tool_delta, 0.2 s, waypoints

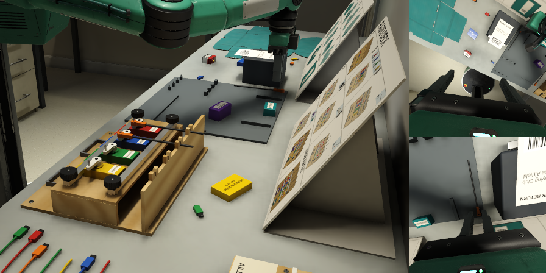R 210 379 1193, 2 100 0, 28 0 96, 20. L 35 113 1410, 0 100 0, 0 0 -100, 110. Base. Camera 431, 1 43 90, 100 -3 0

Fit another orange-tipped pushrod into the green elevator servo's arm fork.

R500500504 L500500500 B500500500
